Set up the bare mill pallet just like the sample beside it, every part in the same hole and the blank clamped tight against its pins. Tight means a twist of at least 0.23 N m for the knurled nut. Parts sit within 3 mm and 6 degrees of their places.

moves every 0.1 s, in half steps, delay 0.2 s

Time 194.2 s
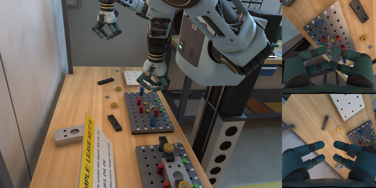C530 R466569491500600500591500459018t519483609i519517609m481517609r481483609e512537547 L523598422505599512406501535007t519511609i519488609m481494608r481506608e521498353

hold
L503506500
hold
hold
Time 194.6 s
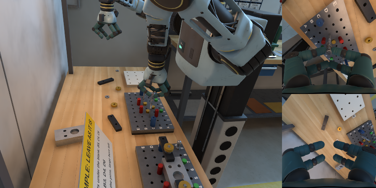C530 R466569491500600500591500459018t519483609i519517609m481517609r481483609e512537547 L524602422505599513406500535007t519511609i519488609m481494608r481506608e519500355

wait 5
L503502500
L503506503
L504508505
L504510505
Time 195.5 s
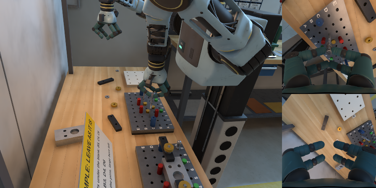C530 R466569491500600500591500459018t519483609i519517609m481517609r481483609e512537547 L524602422505599513406500535007t519511609i519488609m481494608r481506608e519500356

L503508503
L504508502
L503506500
L503506497
